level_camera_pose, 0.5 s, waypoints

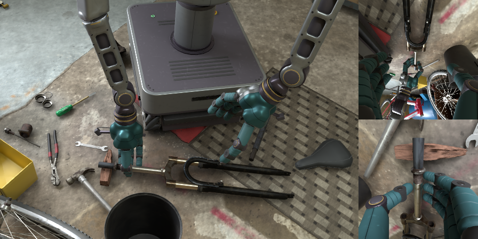R -111 1350 881, 5 97 -25, 2 25 97, 28, tips 0 -30 231, 37 26 234, 0 26 234, -37 27 234. L 232 1077 856, -47 88 -1, 1 0 -100, 175, tips 0 103 232, 37 -101 235, 0 -101 234, -37 -101 235. Camera 1402, 5 76 65, 100 -7 0
R472837470505597475502525597028t500500500i500500500m500500500r500500500 L558769464453588499501500400175t500500500i500500500m500500500r500500500

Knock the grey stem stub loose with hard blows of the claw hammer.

R472838470505597475502525597029t500500501i500502500m500501500r500501500 L558769464453588499501500400176
